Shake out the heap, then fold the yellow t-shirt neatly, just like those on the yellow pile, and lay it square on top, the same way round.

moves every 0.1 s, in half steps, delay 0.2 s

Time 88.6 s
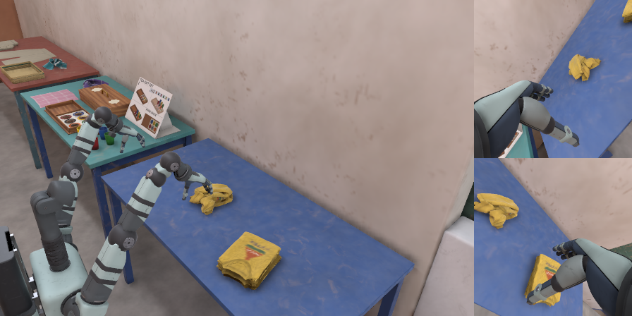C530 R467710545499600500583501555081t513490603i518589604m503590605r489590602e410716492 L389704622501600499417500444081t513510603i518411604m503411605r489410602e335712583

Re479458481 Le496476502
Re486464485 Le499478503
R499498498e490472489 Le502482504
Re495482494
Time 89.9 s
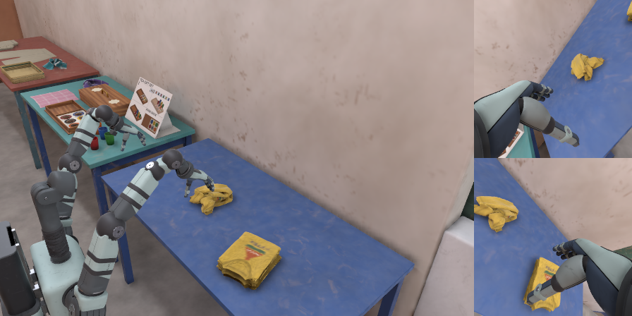C530 R469709551499600500583500556081t513490603i518589604m503590605r489590602e406702492 L390703626501600500418501443081t513510603i518411604m503411605r489410602e336704588

B552520518
B551519518
B548518517
B542516515
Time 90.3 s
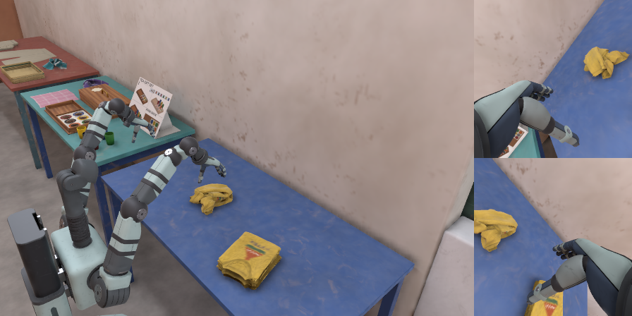C530 R480710577499600499580501560081t513490603i518589604m503590605r489590602e418702514 L396704649501600500421500439081t513510603i518411604m503411605r489410602e343704606

B533512512
B522508508
B510504504
hold
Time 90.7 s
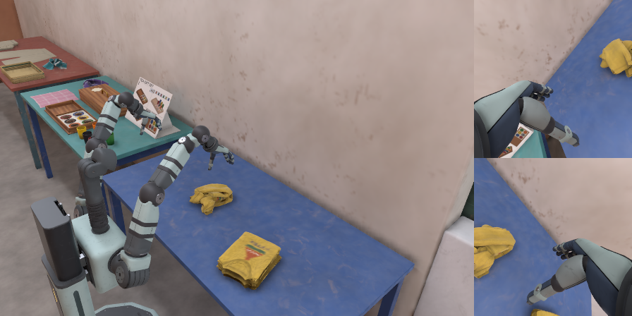C530 R487710600499600499577501564081t513490603i518589604m503590605r489590602e428702533 L400704668501600499424500435081t513510603i518411604m503410605r489410602e349704622

hold
hold
hold
hold
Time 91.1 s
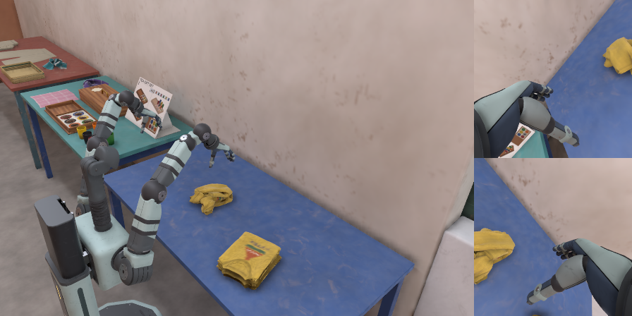C530 R487709602499600500576501565081t513490603i518589604m503590605r489590602e429702535 L400703669501600500424501435081t513510603i518411604m503411605r489410602e350704624

hold
hold
hold
hold
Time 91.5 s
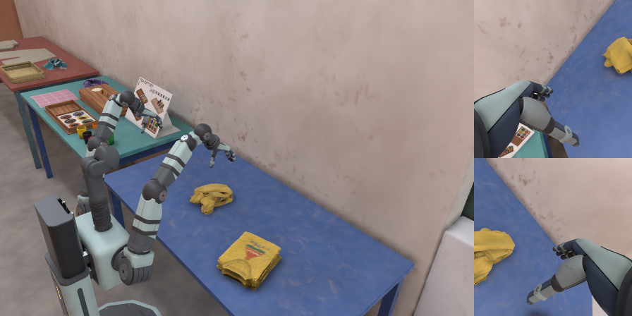C530 R487710603499600499576501565081t513490603i518589604m503590605r489590602e430702536 L401704670501600500424500435081t513510603i518411604m503411605r489410602e350704625

hold
R501496497 L501496497
R498488496e502492504 L498488496e503492501
R498480496e500480500 L498480496e501480502
